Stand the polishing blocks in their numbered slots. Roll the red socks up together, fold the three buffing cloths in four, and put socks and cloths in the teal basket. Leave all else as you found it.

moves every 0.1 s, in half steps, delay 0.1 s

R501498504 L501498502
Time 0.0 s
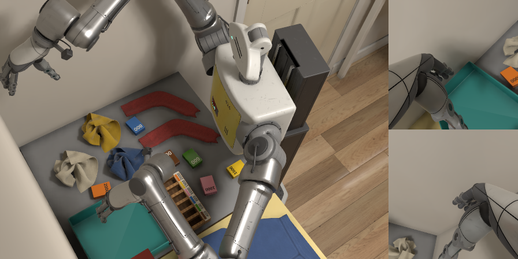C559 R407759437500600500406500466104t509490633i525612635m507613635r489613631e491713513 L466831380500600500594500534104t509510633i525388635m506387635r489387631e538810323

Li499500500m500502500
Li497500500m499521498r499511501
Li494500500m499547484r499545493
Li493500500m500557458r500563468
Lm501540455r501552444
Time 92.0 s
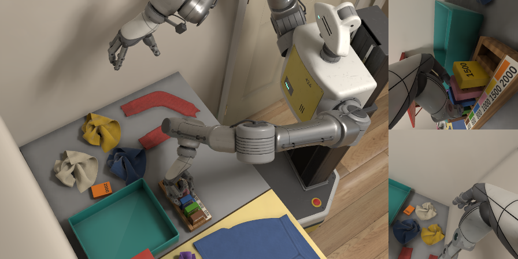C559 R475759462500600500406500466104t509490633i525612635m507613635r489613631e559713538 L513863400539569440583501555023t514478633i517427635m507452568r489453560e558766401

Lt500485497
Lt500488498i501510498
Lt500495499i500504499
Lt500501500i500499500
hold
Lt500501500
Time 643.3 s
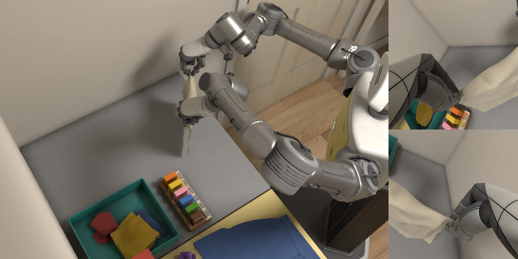C559 R516814496500600500400500495000t518544633i517560634m507548568r489547560e588810559 L516814446500600500600500493000t518456633i518442634m507452568r489454560e569733366

R528526497500514500500t501517493e511500515 L531510498500504500500t501485494
R530532496500516500500t501517493e515494520 L531514498502504499500t501485494
R527534497499516498500t501517493e511502513 L525516498502506499500t501485494
R508534497500512494500t501517493e499510498 L508522497501504496500t501485494
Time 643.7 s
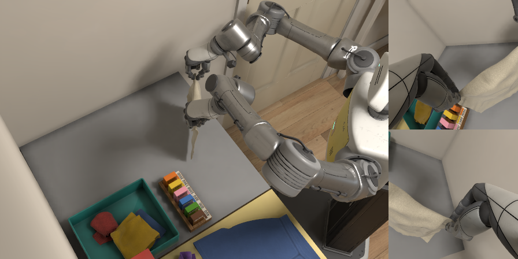C559 R522820495499600500400499505000t518544633i517560634m507548568r489547560e590810561 L521817445500600500599500490000t518456633i518442634m507452568r489454560e570733365

R487534498499508490500t501517493e492514488 L489526498499502490500t501485494
R472530497498504488500t501517493e485508480 L472526499498500488500t501485494
R466524499499500490500t501517493 L464524499499500490500t501485494
R464520499499500492500t501517493 L464520499499500492500t501485494
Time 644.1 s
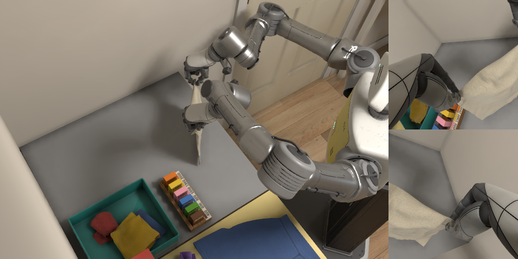C559 R520827495506600499401506511000t518544633i517560634m507548568r489547560e589812560 L520822445506600499599494488000t518456633i518442634m507452568r489454560e567736365

R464520499499500492500t501517493 L464518499499500492500t501485494
R464520499500500494500t501517493 L464520499500500494500t501485494
R463520502500500494500t501517493 L464522499500500494500t501485494
R462520500t501517493 L464522499501500496500t501485494
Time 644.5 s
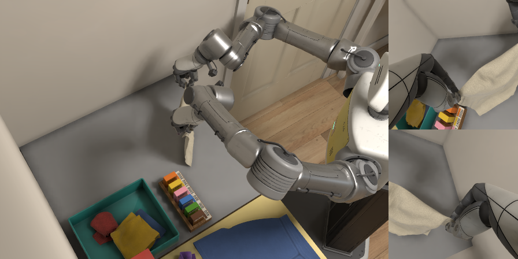C559 R512832495512599499401512511000t518544633i517560634m507548568r489547560e586812556 L512826445512599499599488488000t518456633i518442634m507452568r489454560e562742366

R464520499499500496500t501517494 L464520499501500496500t501485494
R464520499499500496500t501517494 L465520501501500496500t501485494e477524518
R465522501499500496500t501517493 L465520501499500496500t501485494
R466522501499500498500t501517493 L466524501t501485494
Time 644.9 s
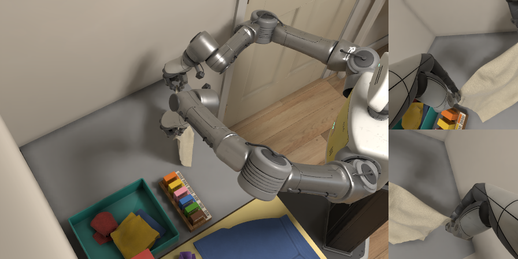C559 R504837495516599498402517511000t518544633i517560634m507548568r489547560e583813551 L504831445516599498598484488000t518456633i518442634m507452568r489454560e557747368

R468524500t501517493 L466524499500500500500t501485494
R468524500t501517493 L466526499t501485494
R468526500t501517493 L468526500t501485494
R468526500t501517493 L471526501t501485494
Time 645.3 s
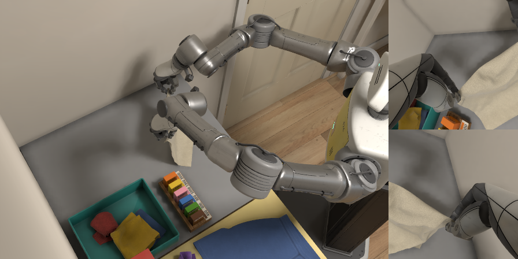C559 R497842495518598498402518511000t518544633i517560634m507548568r489547560e580814546 L497836445517598498598482488000t518456633i518442634m507452568r489454560e553751371

R468528500t501517493e488518470 L469526502t501485494
R470528499t501517493e487520468 L468526500t501485494
R471530501501500502500t501517493e491516473 L470528499t501485494
R471528501502500506500t501517493 L473528501501500504500t501485494
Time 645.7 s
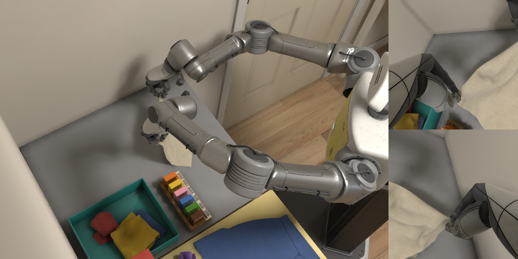C559 R491847495518598498402518511000t518544633i517560634m507548568r489547560e578817541 L491842445517598498598482488000t518456633i518442634m507452568r489454560e550757373

R475528500501500508500t501517493 L475530500501500508500t501485494
R477530499501500508500t501517493 L475530500501500508500t501485494
R475530502501500508500t501517493 L477530499501500508500t501485494
R479524501501500508500t501517493 L479524501t501485494
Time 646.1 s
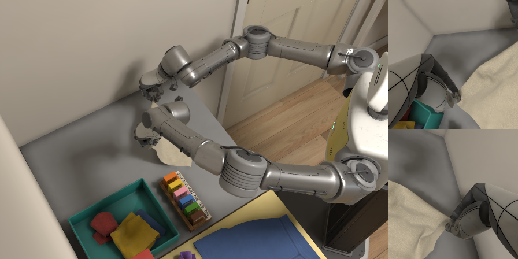C559 R484853495515599498402515511000t518544633i517560634m507548568r489547560e577819538 L484848445514599498598485488000t518456633i518442634m507452568r489454560e547761375

R487518500t501517493 L485516501502500506500t501485494
R496508499t501517493 L496508499t501485494
Rt501517493 Lt501485494
R503496501501500502500t501517493 Lt501485494
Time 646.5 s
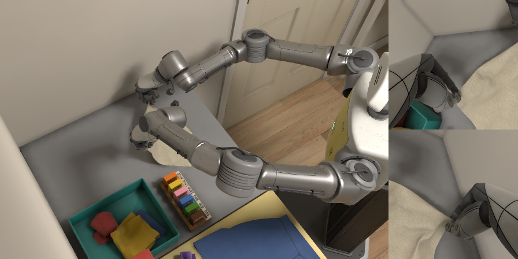C559 R480859495511599499401511511000t518544633i517560634m507548568r489547560e577822536 L480853445511599499599489487000t518456633i518442634m507452568r489454560e546764377

Rt501517493 Lt501485494
Rt501517493 Lt501485494
Rt501517493 L503498501t501485494
Rt501517493 L503496501t501485494
R502488499499500503500t501517493 L501488502499500503500t501485494
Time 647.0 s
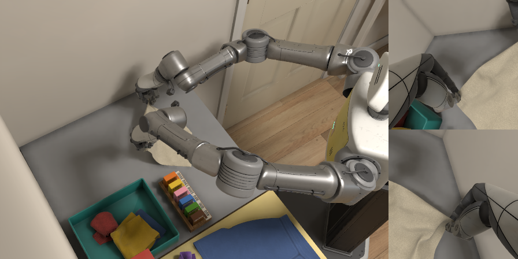C559 R480858495510599499401511511000t518544633i517560634m507548568r489547560e577822536 L480853445511599499599489487000t518456633i518442634m507452568r489454560e546764376

R500474500499498503500t501517493 L500476500t501485494
R497458499499496503500t501517493 L497464499499498504500t501485494
R497448499501496504500t501517493 L497456497499496504500t501485494e506484506
R497442497501496504500t501517493 L495450497499496504500t501485494e508482506
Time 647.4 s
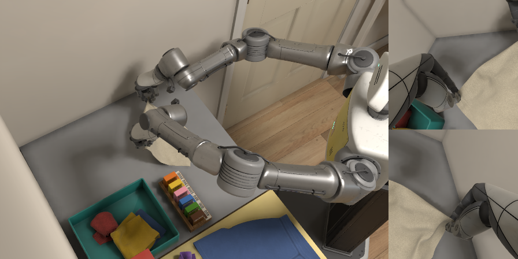C559 R479854495509600499401509509000t518544633i517560634m507548568r489547560e577820536 L479849445509600499599491488000t518456633i518442634m507452568r489454560e547762376

R496442499499494504500t501517493 L496450499499498504500t501485494e508484504
R496442499499494504500t501517493 L496450499499498504500t501485494
R496442499499494504500t501517493 L496450499499498504500t501485494
R499442498499496504500t501517493 L496446499499498504500t501485494
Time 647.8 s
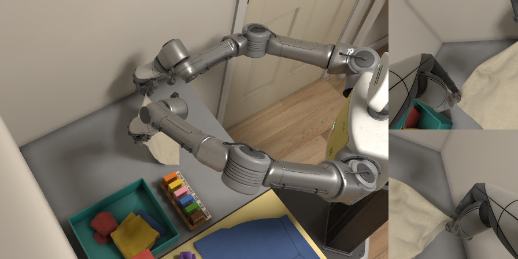C559 R478843495506600499400506506000t518544633i517560634m507548568r489547560e576814536 L478840444506600499599494490000t518456633i518442634m507452568r489454560e549757376

R500442500499500504500t501517493 L496444501501498504500t501485494
R500442500501500504500t501517493 L498444501501500504500t501485494
R500442500502500506500t501517493 L498444501500500506500t501485494
R504444501500500506500t501517493e498468501 L502444499500500506500t501485494
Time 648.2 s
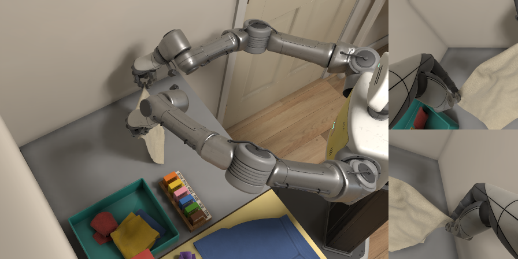C559 R477831494503600499400504504000t518544633i517560634m507548568r489547560e575808535 L476829445503600500600497491000t518456633i518442634m507452568r489454560e552754375

R511450502501500508500t501517493 L509450501501500508500t501485494
R524476502501500515500t501517493 L522478501501500515500t501485494
R536510501501500521500t501517493 L536512501501500521500t501485494e519470500
R541534503501500521500t501517493 L545532502501500521500t501485494e518470504
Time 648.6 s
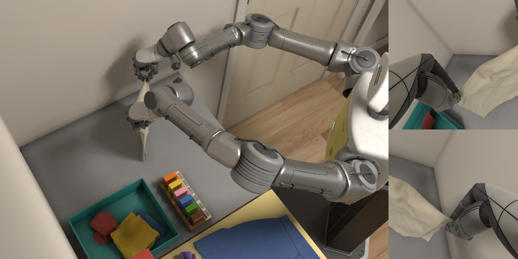C559 R478822494497600500400497504000t518544633i517560634m507548568r489547560e576804539 L477820444497600500600503491000t518456633i518442634m507452568r489454560e555749373

R543540502499500517500t501517493 L545538502502500518500t501485494e512476511
R544540500499500515500t501517493 L544538500501500515500t501485494
R544538500500500513500t501516493 L546538499500500513500t501485494
R544536498499500511500t501516493 L546536499500500513500t501485494
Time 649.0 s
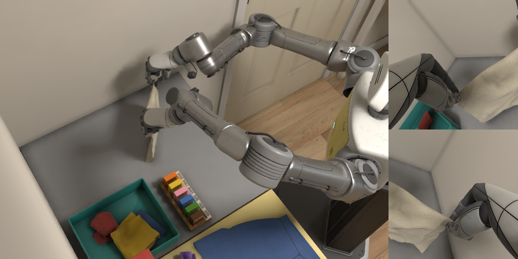C559 R486830495483599501402483504000t518544633i517560634m507548568r489547560e582815549 L485828444483599501598517491000t518456633i518442634m507452568r489454560e559742374

R544534500499500511500t501517493 L547536501500500513500t501485494
R544536500499500511500t501517493 L547536501499500511500t501485494
R544536500501500510500t501517493 L546536499499500511500t501485494
R544536498501500510500t501517493 L546536499501500510500t501485494
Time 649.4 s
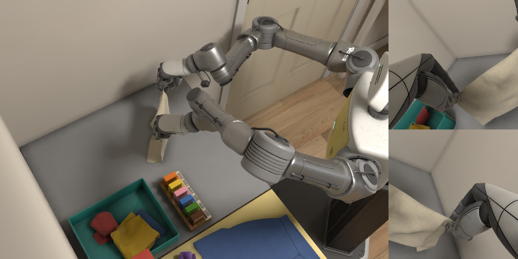C559 R494837494474597500403474504000t518544633i517560634m507548568r489547560e588825556 L494835444474597502596526491000t518456633i518442634m507452568r489454560e559741376

R544536498501500508500t501517493 L546538499501500508500t501485494
R544536500501500508500t501517493 L544538500501498508500t501485494e487514530
R544536500501500508500t501517493 L544538500501498508500t501485494
R544536500500500506500t501517493 L544536500501500508500t501485494
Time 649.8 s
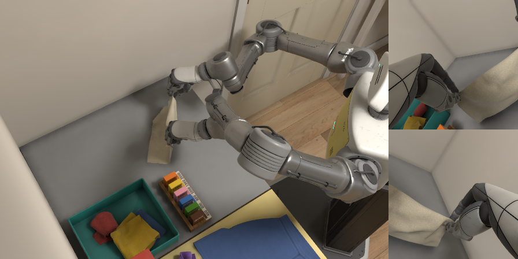C559 R503845494468595501405468504000t518544633i517560634m507548568r489547560e595834560 L502843444468595503594532491000t518456633i518442634m507452568r489454560e558743380

R544536500500500506500t501517493 L544536500501500508500t501485494
R544536498500500506500t501517493 L544538498500500506500t501485494
R542536499500500506500t501517493e532532514 L542538501500500506500t501485494
R542536499500500506500t501517493 L542538501500500506500t501485494
